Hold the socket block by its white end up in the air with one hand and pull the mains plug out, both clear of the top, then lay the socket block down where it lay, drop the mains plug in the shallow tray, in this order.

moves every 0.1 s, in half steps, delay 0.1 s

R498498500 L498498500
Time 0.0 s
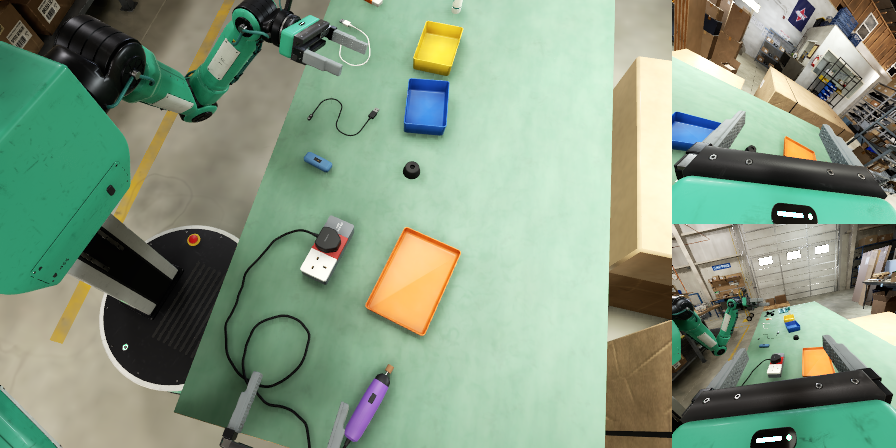C565 R477651260531507595595500469109e382696217 L497656408588509453460460417110e389723444

R498498502
R503502514496500503500
R508508531493500505500
R515514552488500511500e513484495
R519522574482502514500e517476493
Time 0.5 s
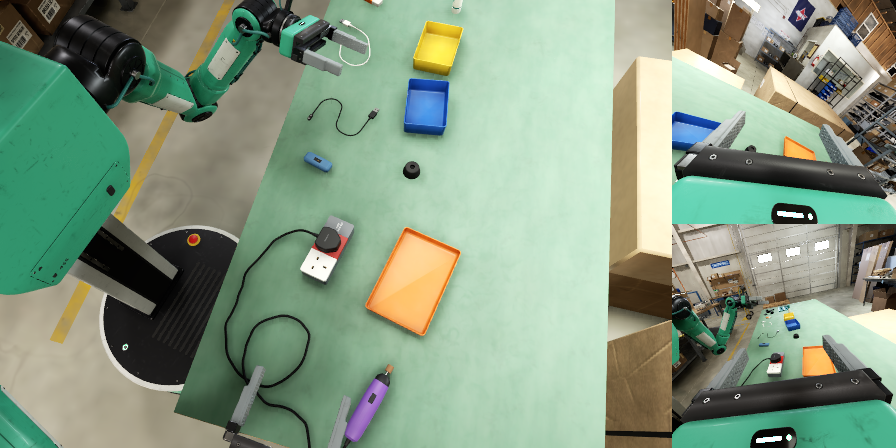C565 R478652263531510595595501469109e383695218 L497656408588509453460460417110e390723444

R522530589479504516500e521472492
R520542600475504517500e525470495
R515552607473506516500e529464494
R509560608470506514500e527460493
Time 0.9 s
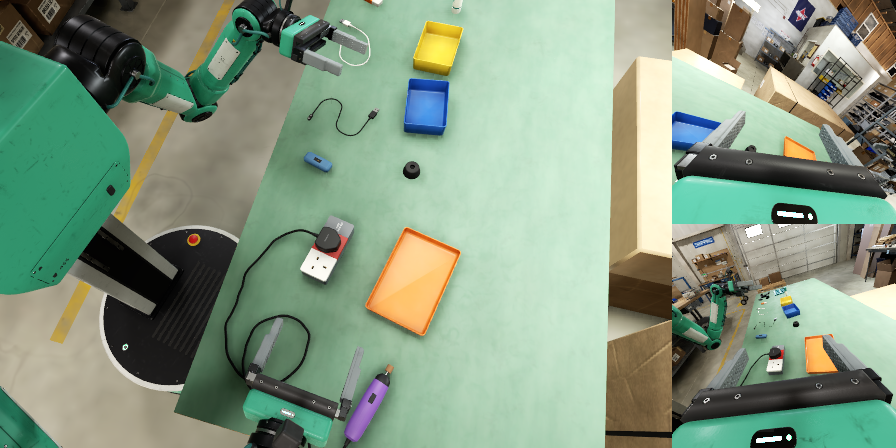C565 R483658281530527591594507467109e387690216 L497656408588509453460460417110e390723444

R501570606470508512500e527458493
R491576600469508510500e527458493
R483580589471506508500e525458493
R477580578475506505500e523456493
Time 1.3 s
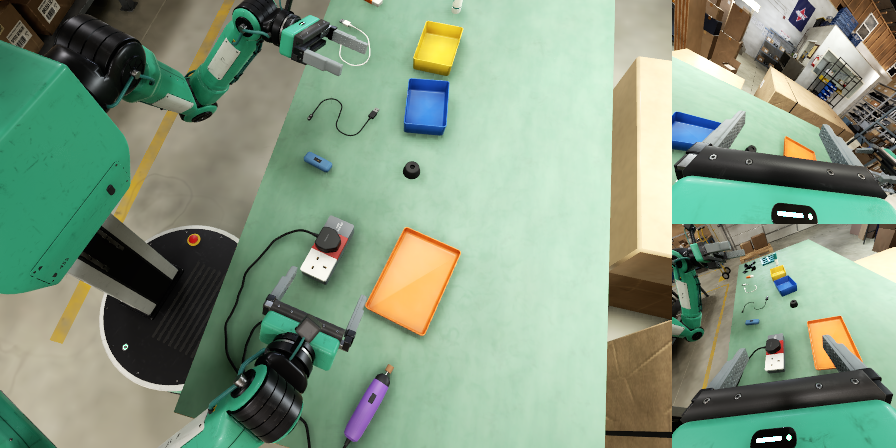C565 R483673304531549582592508461109e393682215 L497657408588509453460460417110e389723444

R472578565476504503500e521458494
R467574551480502502500e517464495
R467564539484502501500e513468495
R471552526488502500500e511472496
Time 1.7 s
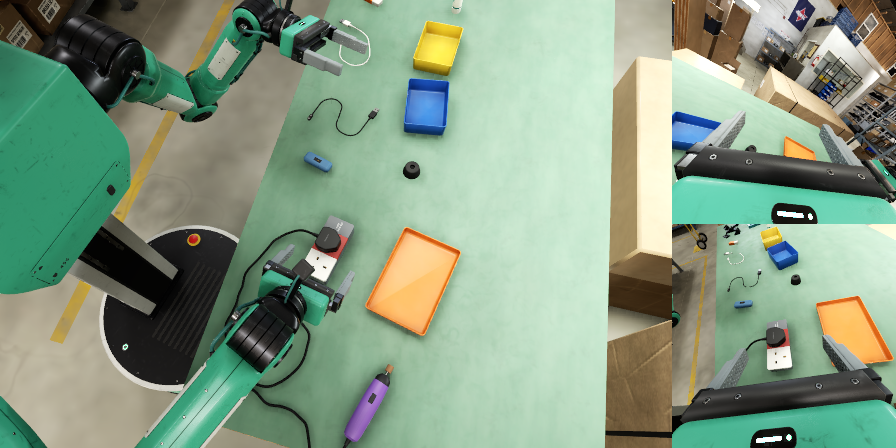C565 R478690318531563571590503457109e397673214 L497657408588509453460460417110e390723444

R475540517492500500500e507480496
R482526510494500501500e506488499
R489512504e504492501
hold
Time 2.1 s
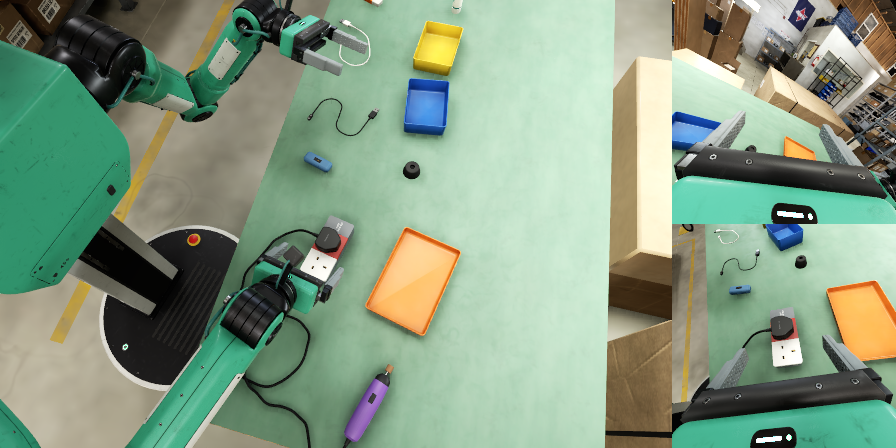C565 R474699322532568566590500456109e399669213 L497656408588509453460460417110e390723444

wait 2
R498498500
hold
R496496501
hold
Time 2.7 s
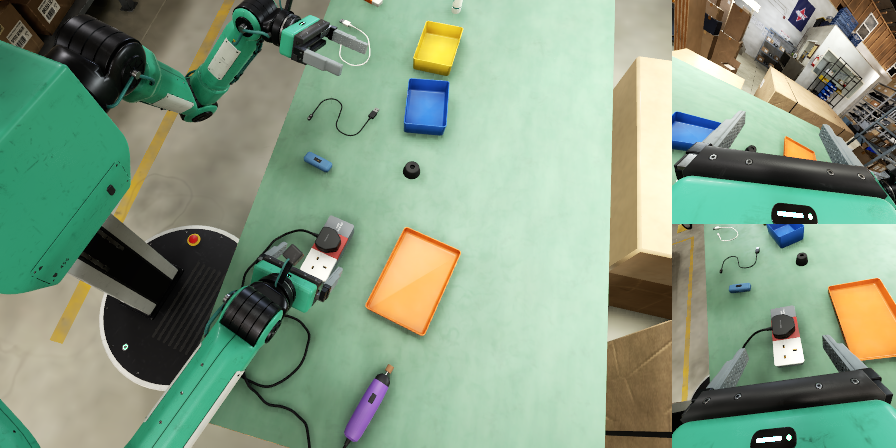C565 R473699323532568566590501456109e399668213 L497656408588509453460460417110e390723444

hold
hold
R499508504504500497490 L500498488502500502500
R502520510509500494480 L501500475507502505500
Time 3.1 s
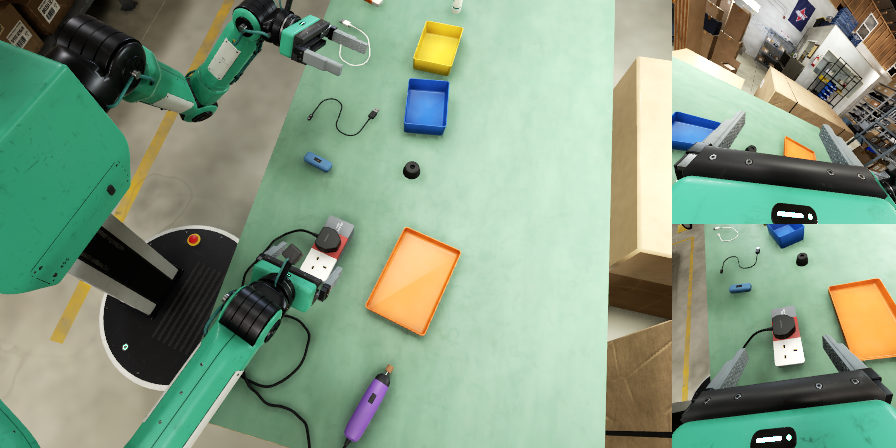C565 R473699323532568566590500456109e399668213 L497657408588509453461460417110e390723444

R506540519515502491500 L506504458512504510500
R511552526522502487490 L511508443517506515500
R512560530526502487500 L513510434522506518500
R512560530526502487500 L513508432524508520500
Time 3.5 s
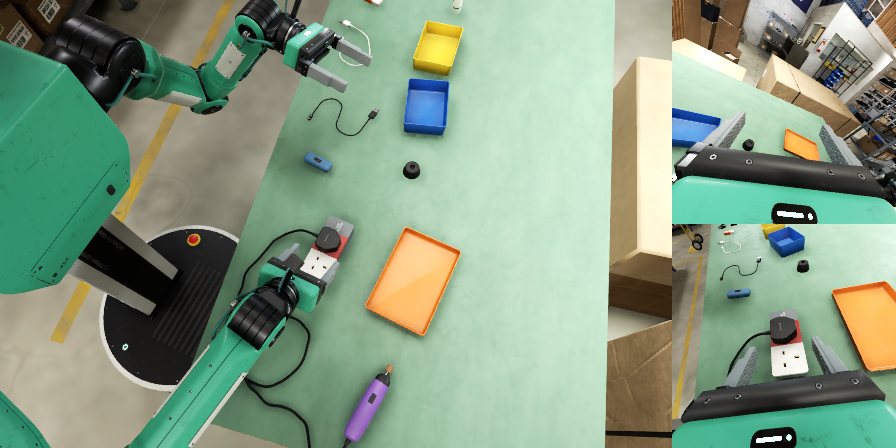C565 R475708327537557574590500456079e396678215 L499658398585521452461465415110e398720448

R510552531524502487500 L511510431526508519500
R511542526520502488500 L506512429524508520500
R510532518511502492500 L500514429524508520500
R504520511504502497460 L494516430524508520500
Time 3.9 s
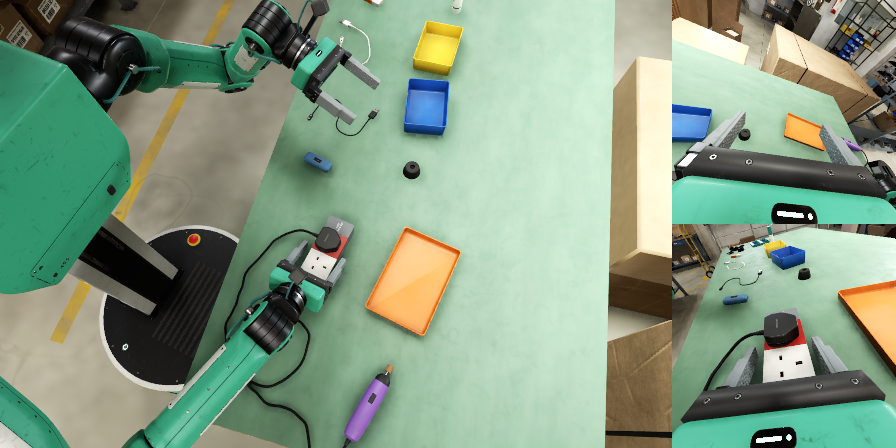C565 R478719333541542581589500455079e391692221 L502661384578542454461475411110e417710455

R501508506502500500460 L488518431524508520500e594432510
R498502502502500500460 L482520432524508520500e593436494
R496500501500500500490 L475522436524508520500
R496500501500500500490 L471524438524508520500
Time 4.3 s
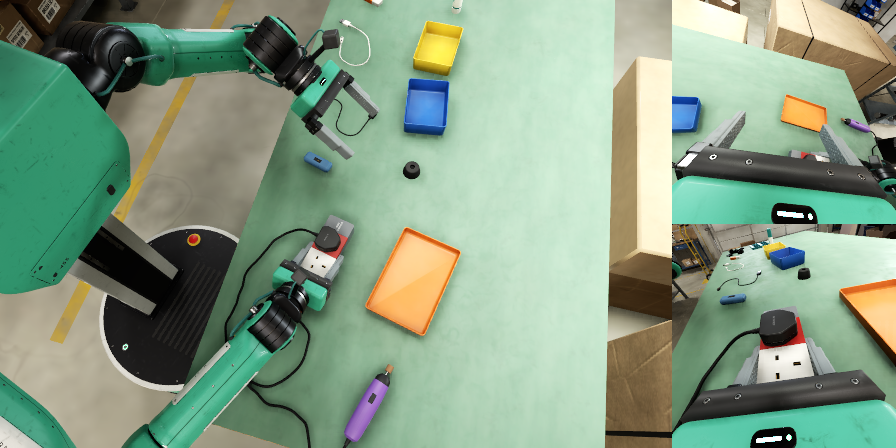C565 R479721335542541581589500454059e391694223 L500666368568562460460486410110e441694455

R496500501500500500490 L466526442524508520500e578468450
L460526443524508520500e575458454
R496492499 L454528446524508520500e569450460
R496482499 L451528449522508518500e561452459
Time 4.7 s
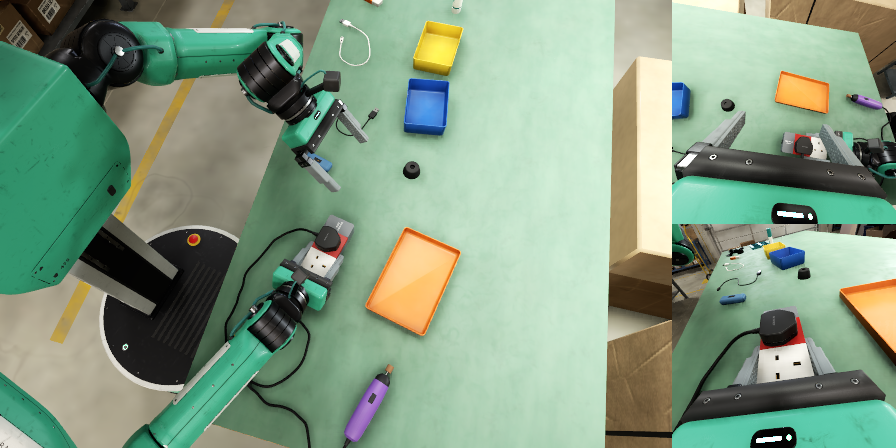C565 R479721335542541581589500454059e391694223 L494671357558575469457495410110e453688448

R498460498 L444530446515506515500e551462459
R500442498 L442530444508504509500e539474460
R502428498 L444528446503502504500e533478463
R504428497 L452524453e528480466
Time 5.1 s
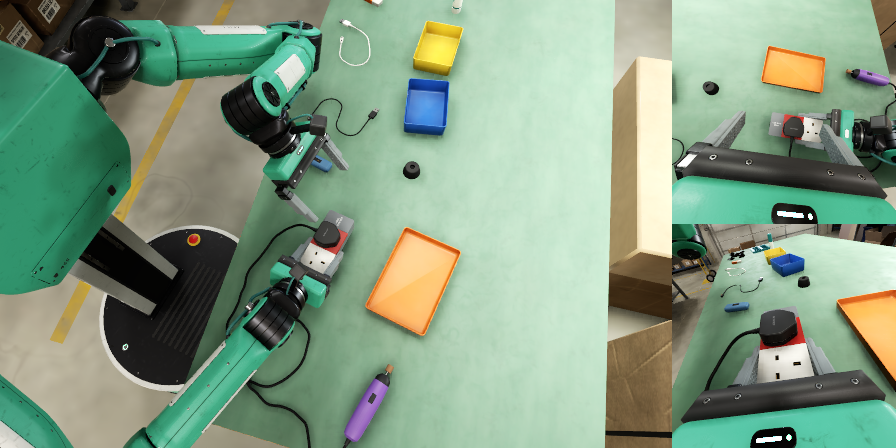C565 R479713335542541581589500454059e392691222 L483678346550583475455500411110e464680440

R505442495502498498500 L464518464e521482473
R505462495 L475510476e515488483
R502480498 L485504489e506494491
hold
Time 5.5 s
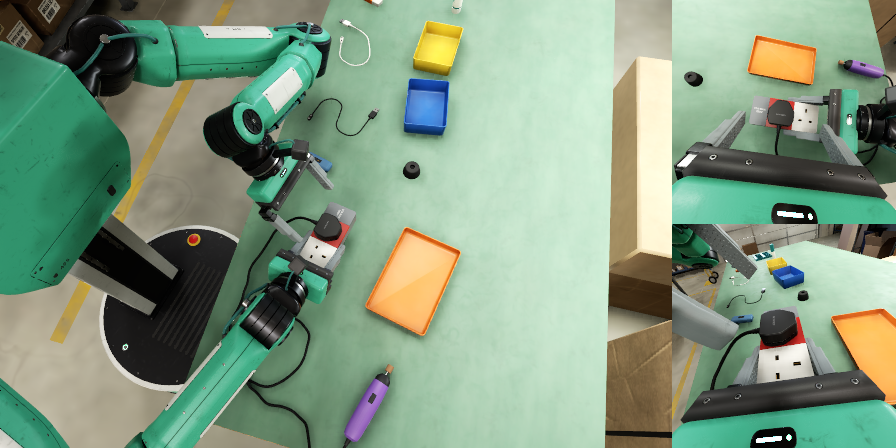C565 R480703334541541581589499455059e395686220 L477682339550583475455500411110e469676434

hold
hold
R498498498
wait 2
L496496499
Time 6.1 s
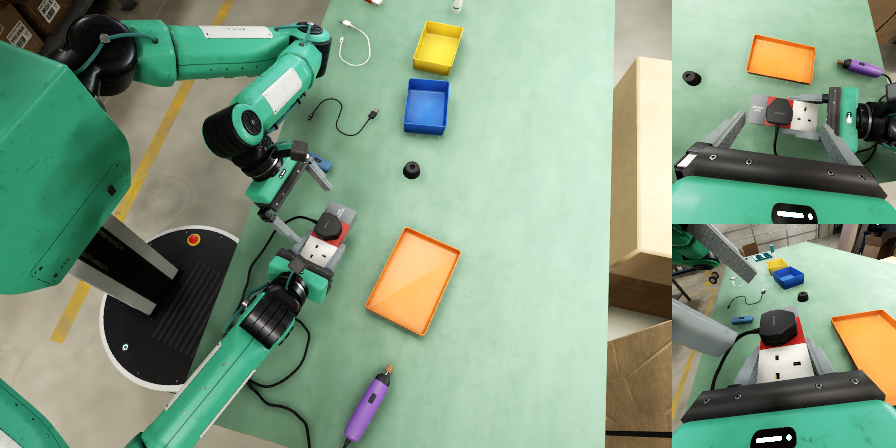C565 R480702334541541581589499455059e395685220 L477682339550583474455500411110e469676434

hold
hold
hold
L502508498500500500460e499498504
L506518499502500500460e499490515
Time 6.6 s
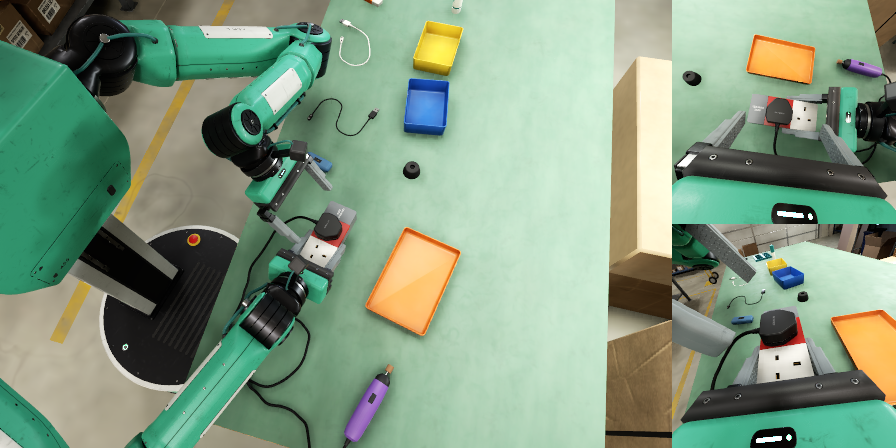C565 R480702334541541581589499455059e395685220 L477682339550583474455500411109e469676434

L512534500502500500460e496486521
L518544498500500500479e488498523
L519546494e487510515
L515540493500500500500
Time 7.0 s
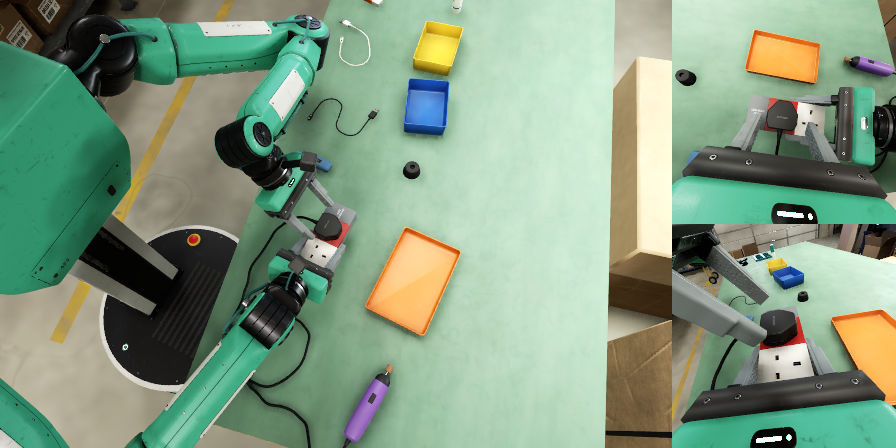C565 R480702334541541581589499455059e395685220 L481690339550583475455500411066e468675438

L509528494
L505518495
L502508498
hold
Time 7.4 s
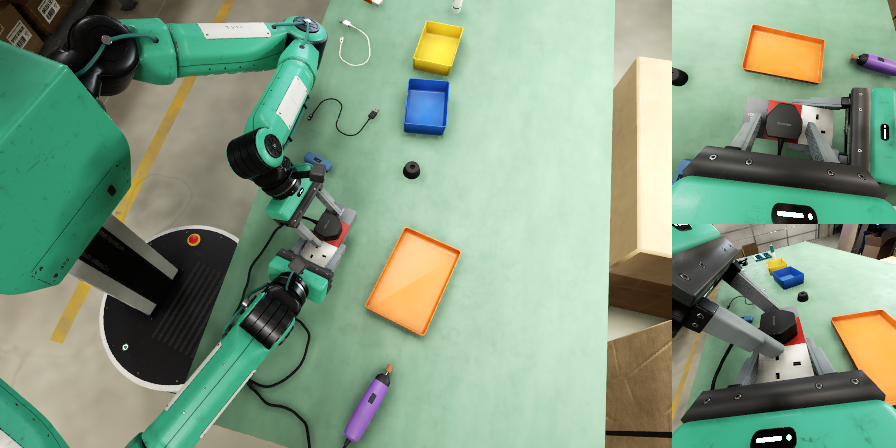C565 R481703334541541581589499455059e395685220 L483696338550583475455500411066e466677439

hold
L498498498500500500467
hold
hold
hold
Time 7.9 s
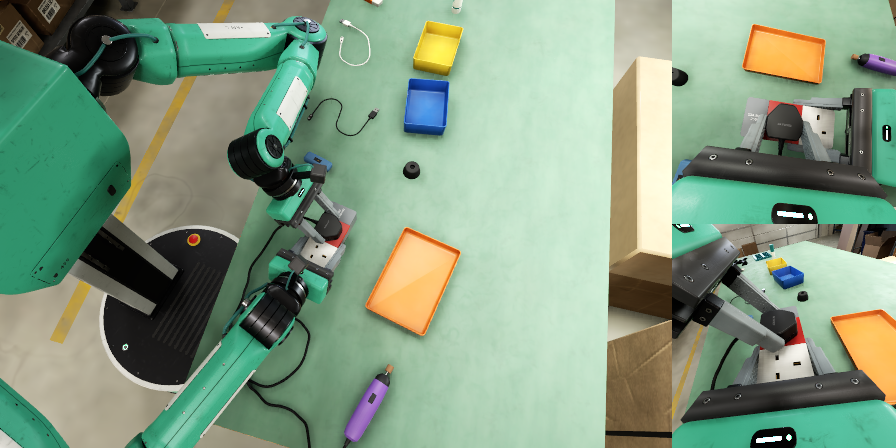C565 R480703334541541581589499455059e395685220 L483696338550583475455501411049e466677439

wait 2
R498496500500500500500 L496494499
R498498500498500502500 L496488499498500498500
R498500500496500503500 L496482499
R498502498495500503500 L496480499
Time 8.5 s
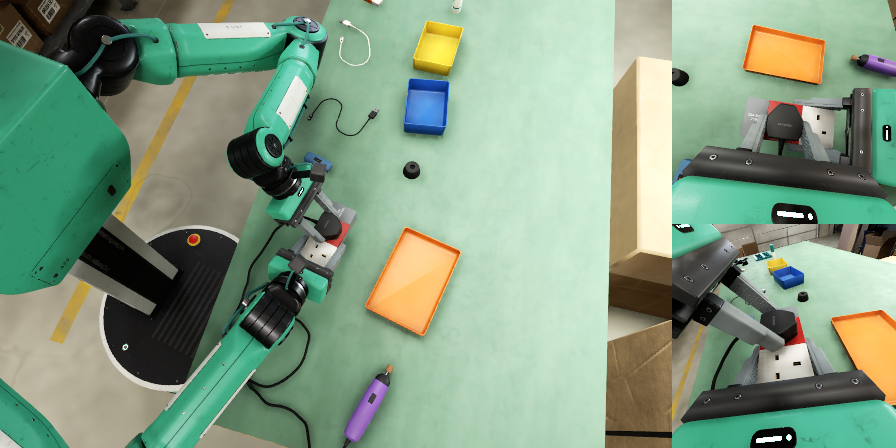C565 R480702334541541581589499455059e395685220 L483695338550583475455500411049e466677439

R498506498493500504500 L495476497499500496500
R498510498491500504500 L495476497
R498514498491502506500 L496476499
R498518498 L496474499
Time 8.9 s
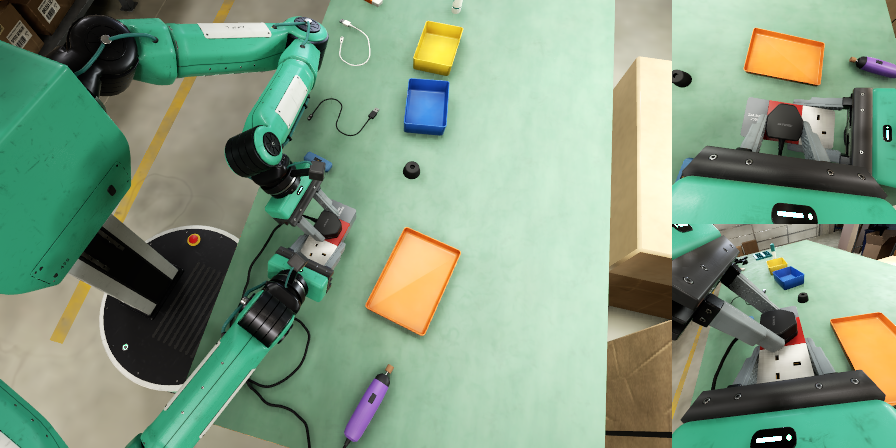C565 R480701333541543581589499455059e396684219 L483693338550583476455501411051e467676438

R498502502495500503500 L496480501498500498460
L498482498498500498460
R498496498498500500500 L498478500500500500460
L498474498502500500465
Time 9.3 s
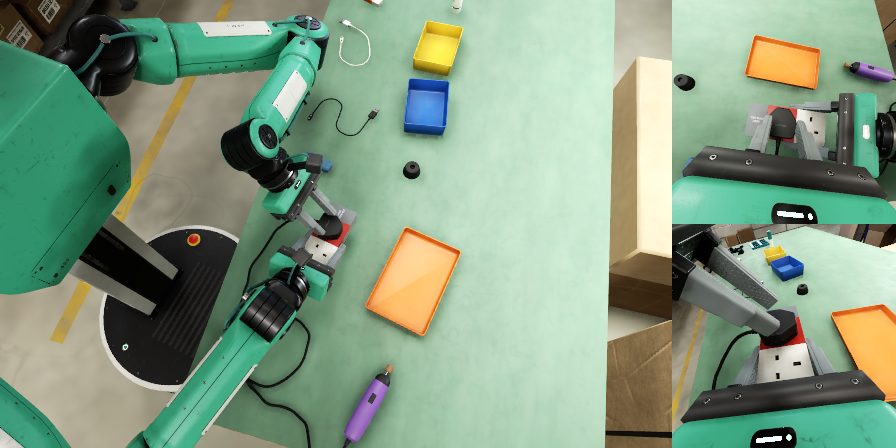C565 R481703334540548578589499455059e398682220 L483688338551582474455500411014e468674437

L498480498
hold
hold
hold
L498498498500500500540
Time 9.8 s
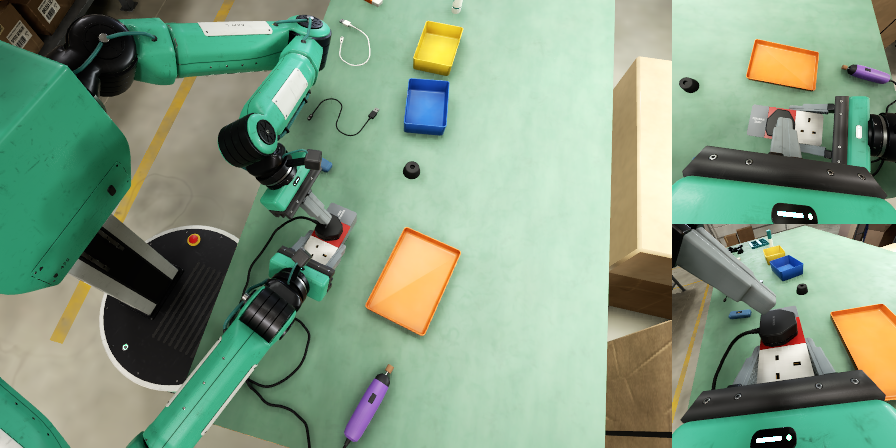C565 R481703333540548578589499455059e398682220 L483685338551582475455501411000e469674436

L498498498500500500540
L498498498500500500540
L496498501500500500540
L496498501500500500526
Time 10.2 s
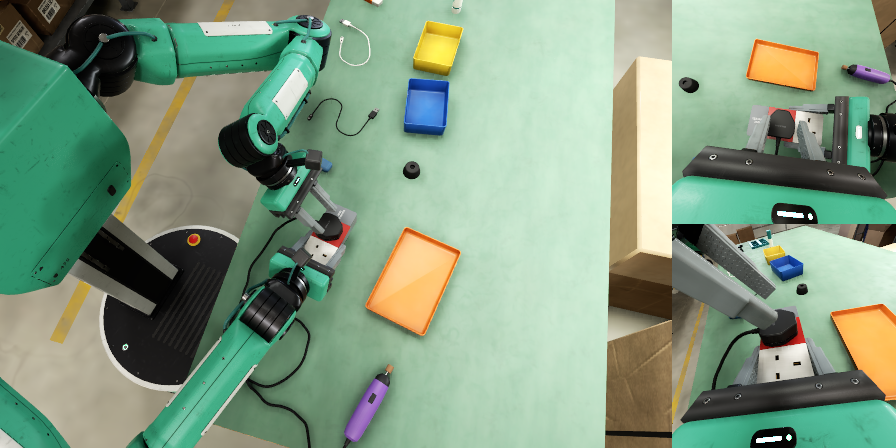C565 R481703333540548578589499455059e398682220 L483686338551582475455500411051e469674436

hold
R498496500504500499500 L498502498
R498496500507500496500 L498514498
R498494498511500494500 L498528498
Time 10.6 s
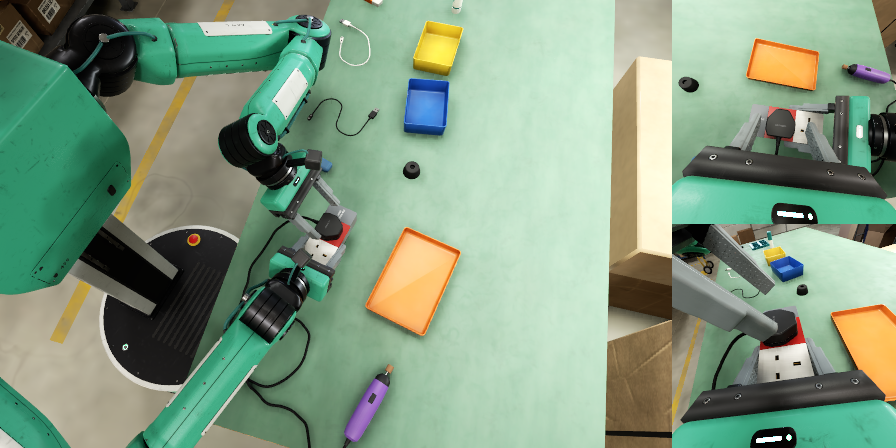C565 R481703334540547579589500455059e398682220 L483686338551582475455500411067e469674437

R498494498511500494500 L498538500500500502500
R498494500509500496500 L498540500
L498530500
L498518500
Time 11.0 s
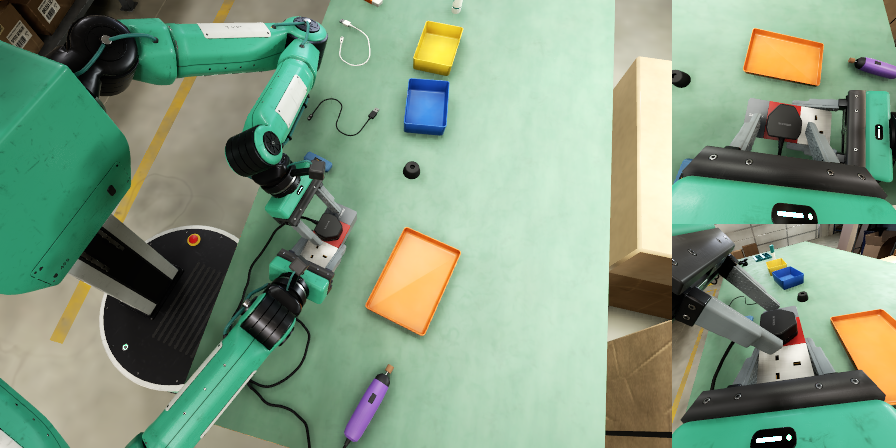C565 R481702333541540582589500455059e395686220 L483694338550583475455500411067e467676439

hold
hold
hold
L498500498500502502467
hold
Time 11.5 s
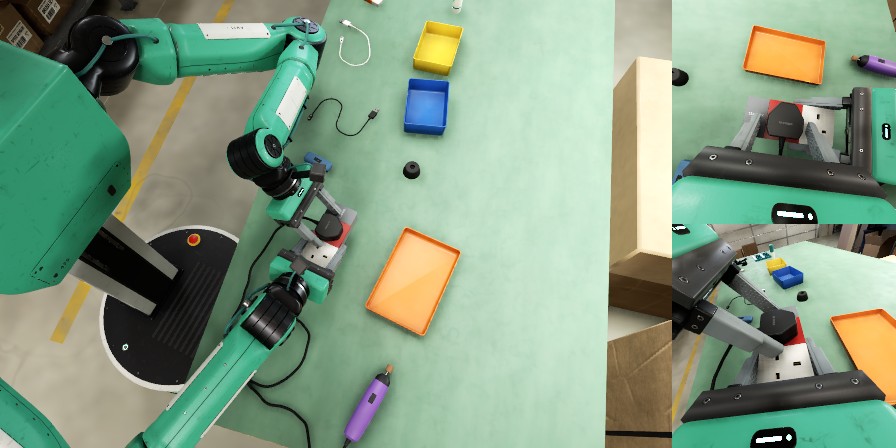C565 R481703334541541581589500455059e395685220 L483696338550583475455500411067e466677439

L496500499500500500500
hold
L498500498
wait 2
R496496501500500500500 L498496498
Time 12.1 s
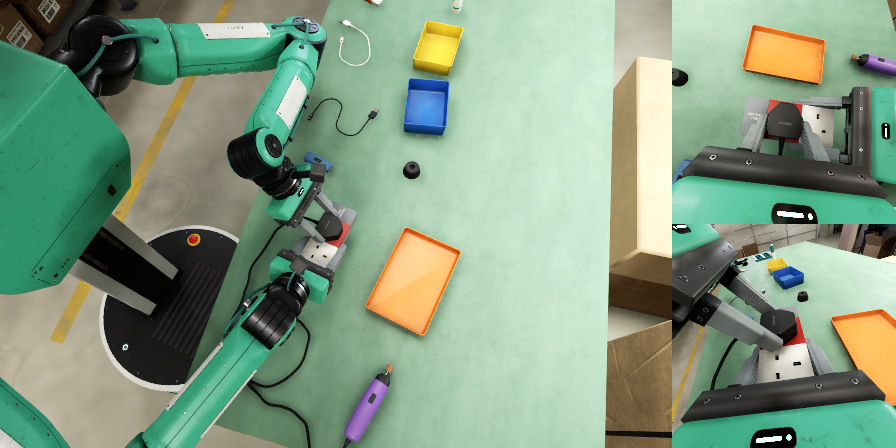C565 R481703334541541582589500455059e395686220 L483695338550583475455500411049e466677439

L498490498
R496498499496500503500 L498486498500500498500
R496502499495500503500 L498482498497500496500
R496504499493500504500 L498478498
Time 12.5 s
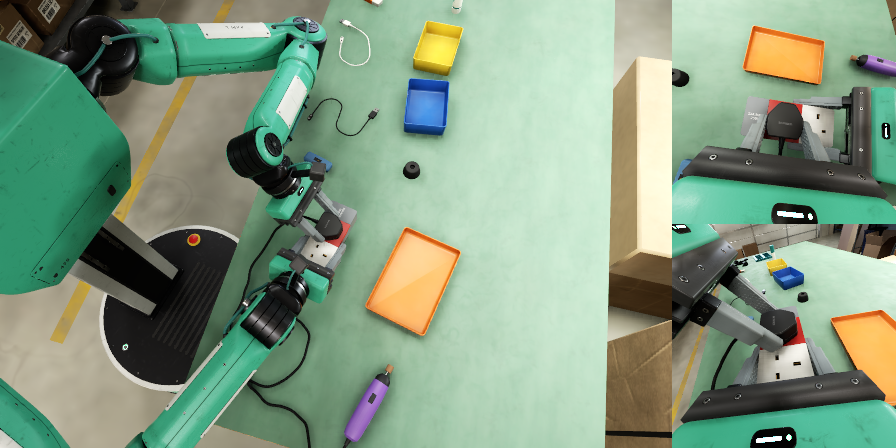C565 R481702334541541581589500455059e396685220 L483694338550583475455500411049e466677439

R496508499 L498478498
L498480498
hold
hold
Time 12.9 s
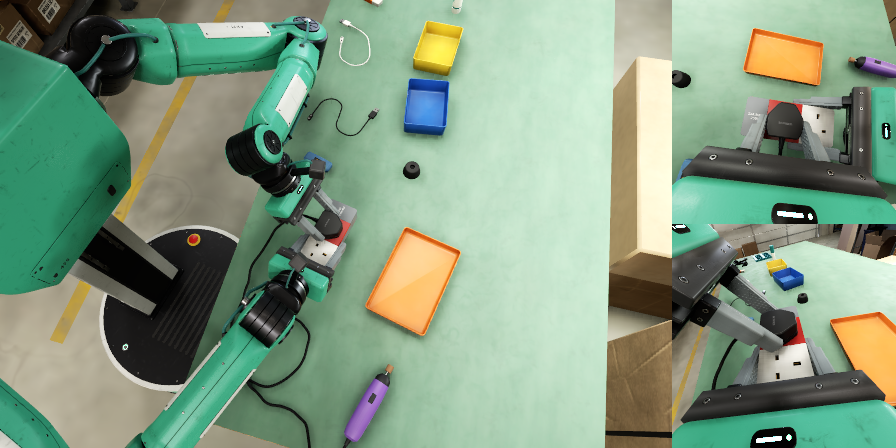C565 R481700334541541581589500455059e396684220 L483693338550583475455500411049e467676439

hold
R494518499491500506500 L496482499
R494520499 L496478499497500495500
R496522499489500506500 L496476499
R496524499489500506500 L496474501
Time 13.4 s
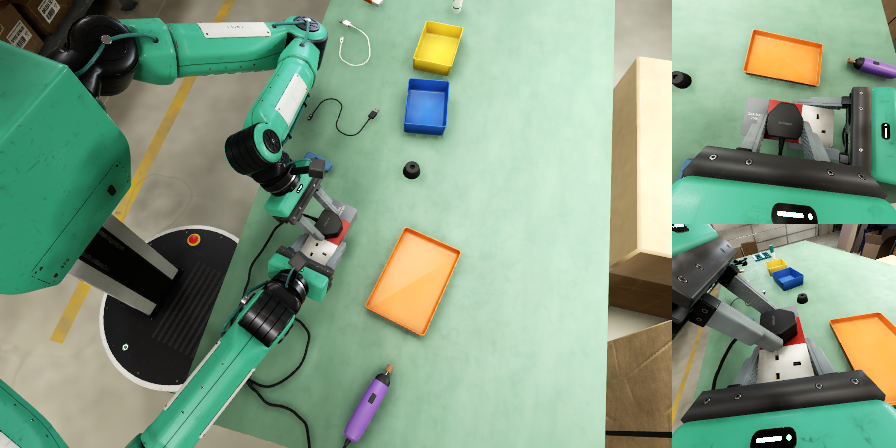C565 R481700333541542581589499455059e397683220 L483692338551582475455500411049e467676439

R494524499489500506500 L496472501
L496472501
R496504501 L496478501
R498498498498500502500 L496480499
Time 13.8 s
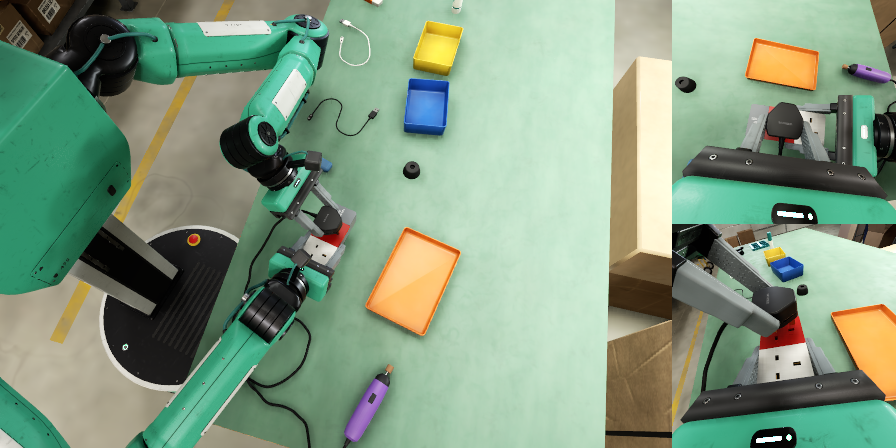C565 R480703334540547579589500455059e398683220 L483687338552581473455500411049e468675438

L496486499
R498496498500500500500
hold
hold
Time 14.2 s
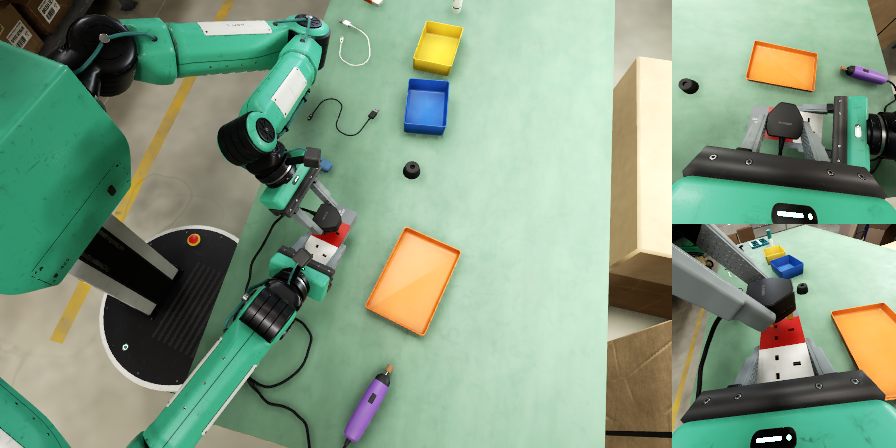C565 R480703333539548578589500455059e398682220 L483685338552581474455500411049e469674437

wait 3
R496498499
hold
R498498498
R498498498
hold
R496504501
R495514503502500498500
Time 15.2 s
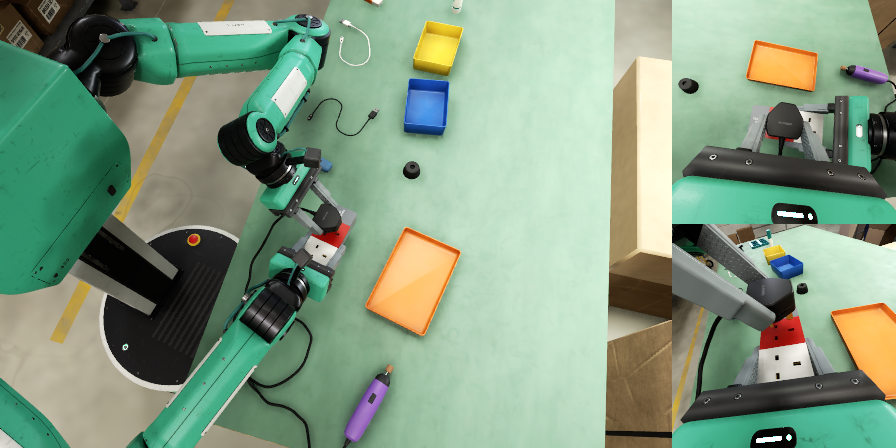C565 R480703333539548578589500455059e398682220 L483685338552581474455500411049e469674437

R491534504505500497500
R489554506509502494500
R489564506509502494500
R493560504507502496500
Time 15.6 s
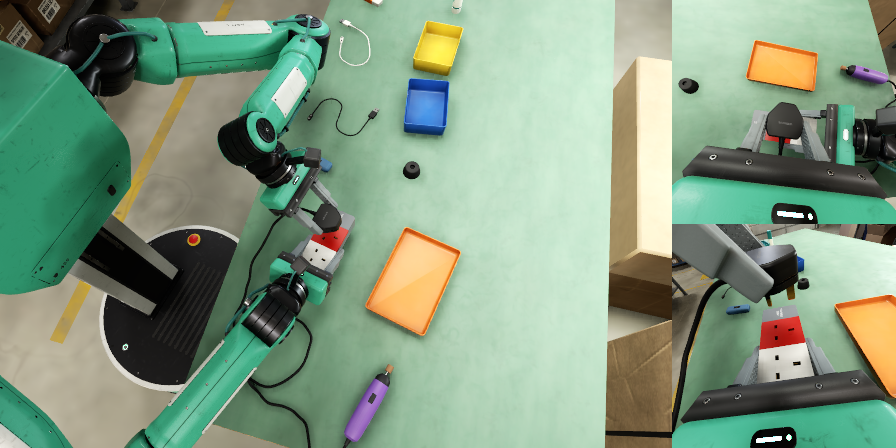C565 R479714335541543580589500454059e393690222 L483685338552581474455500411049e469674437

R496546501
R496530501502500498500
R498514500
hold
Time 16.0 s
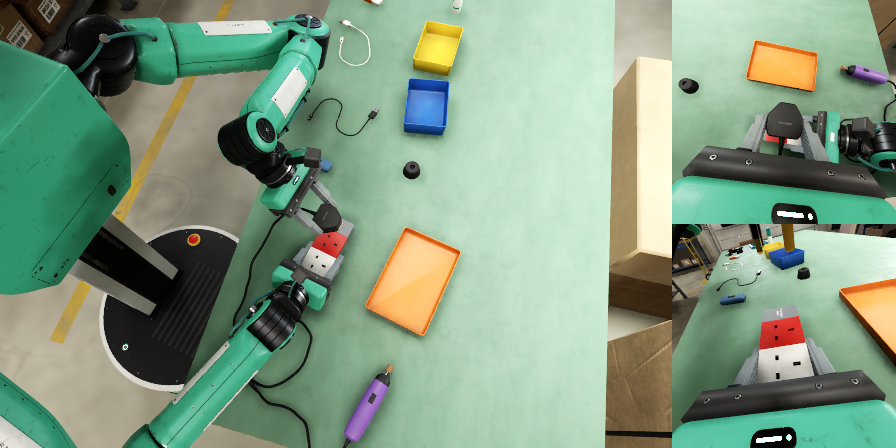C565 R479721335542541581589500454059e391694223 L483685338552581474455500411049e469674437

hold
hold
R498498498500500500500
hold
hold
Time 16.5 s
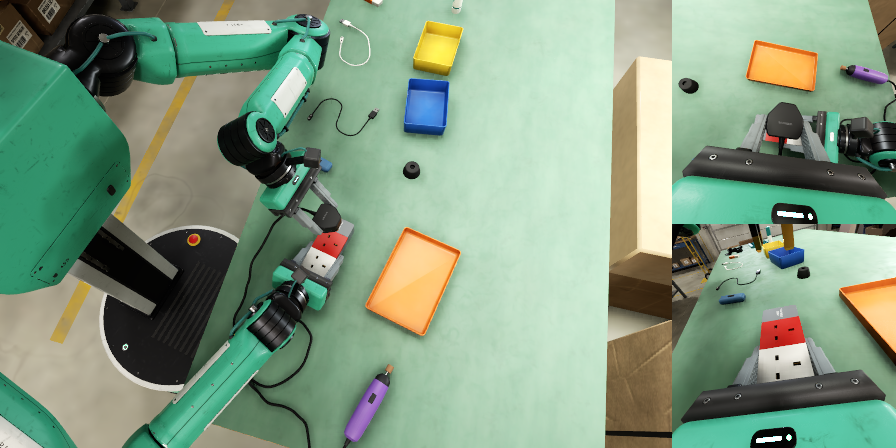C565 R479721335542542581589500454059e391694223 L483685338552581474455500411049e469674437

hold
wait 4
R498496498500500500520
R498498500
hold
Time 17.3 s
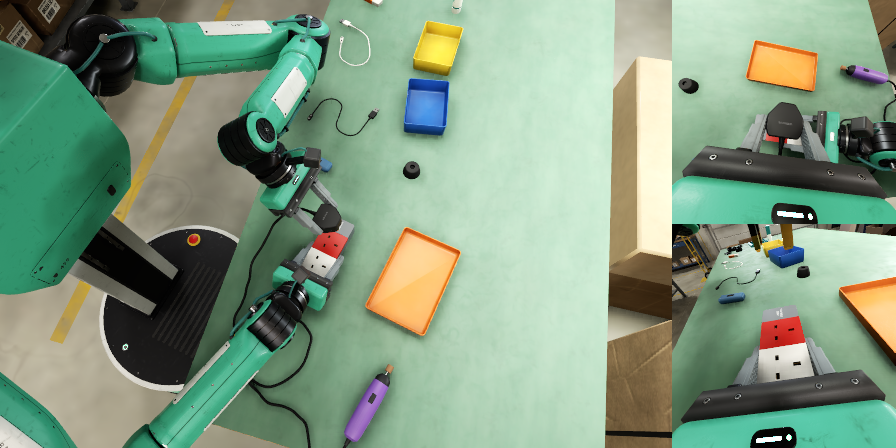C565 R479721335542542580589500454069e391694223 L483685338552581474455500411049e469674437

R496498501
hold
R495492497
R495482493502500500500
R491462485500500500500
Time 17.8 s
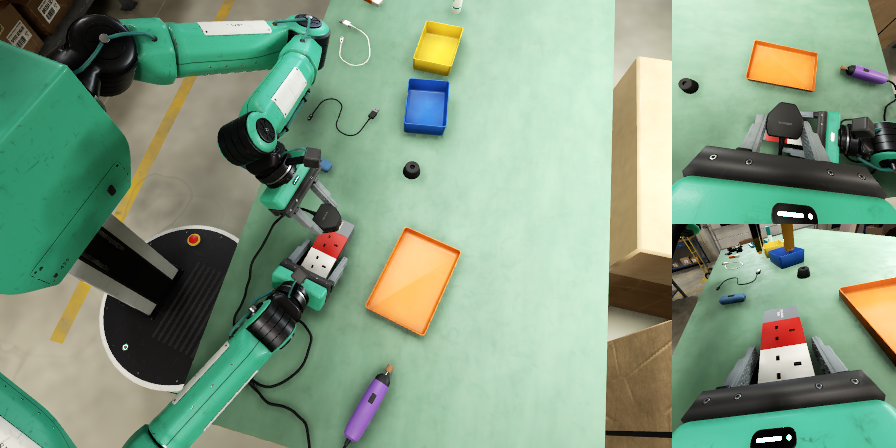C565 R478720334542542581589500454079e391693223 L483685338552581474455500411049e469674437

R485442478498500500500
R481428467491500504500 L505498497
R478424451484500509500 L516498491
R478424439480498510500 L539498480500500498500
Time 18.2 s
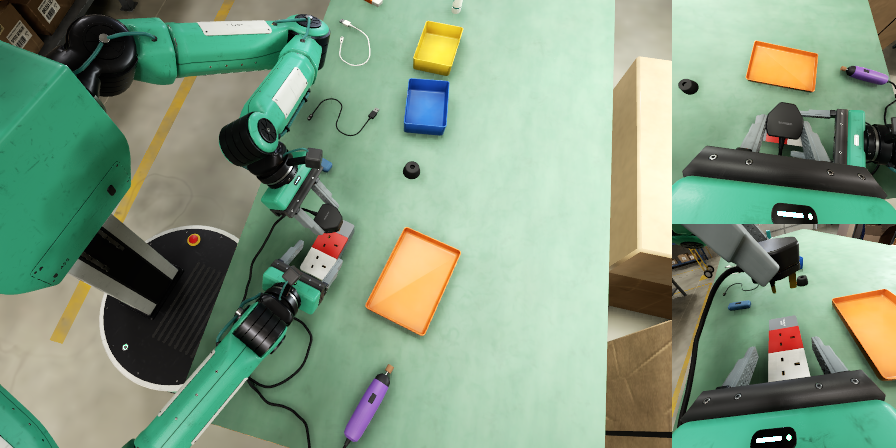C565 R476708329541546579589500454079e391688218 L484685338552581474455500411049e469674437

R476432429478498511500 L559500470
R477440427478500513500 L576502462499502496500
R478446429480500512500 L587504458497502496500
R481456445485500509500 L592508459497502495500
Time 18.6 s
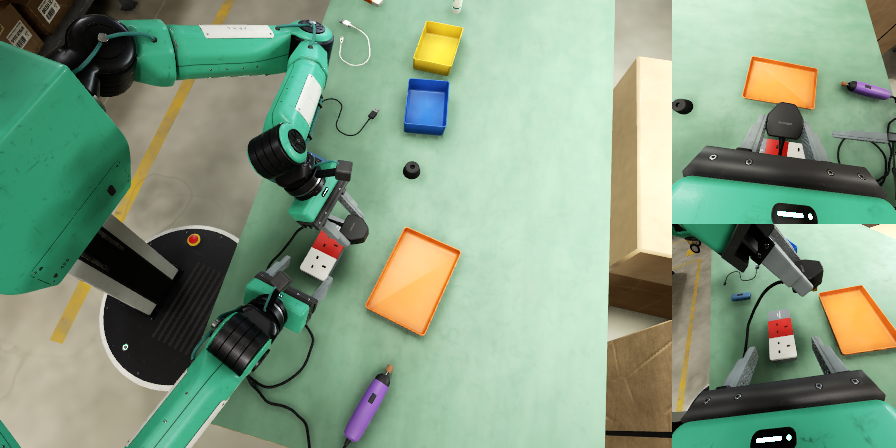C565 R472695314537561570589500454079e390673207 L498686331553581473454500411049e470674433

R487468464491500506500 L591516457
R492482481495498503500 L586532460497500495500
L578548464497502495500
R498498498 L564568471
